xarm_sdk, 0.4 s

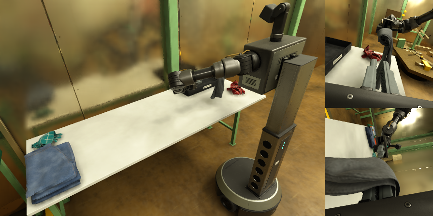R 478 -25 289, 2 100 -6, -3 6 100, 4. L 496 171 280, 1 -100 -9, -100 -1 0, 10. Base. Camera -567 1183 964, 72 -43 -54, -55 -83 -7
right.set_servo_cartesian([478.5, -24.5, 289.2, 93.7, 2.0, 178.9])
right.set_gripper_position(29)
left.set_servo_cartesian([495.9, 171.3, 279.6, 178.4, -85.1, -87.7])
left.set_gripper_position(80)
base.move(0.0, 0.0, 0.0)

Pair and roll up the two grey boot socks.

right.set_servo_cartesian([477.6, -23.8, 276.7, 93.5, -15.3, 177.9])
right.set_gripper_position(3)
left.set_servo_cartesian([495.3, 171.5, 266.2, 177.8, -85.1, -87.0])
left.set_gripper_position(56)
base.move(-0.2, 0.0, 0.0)
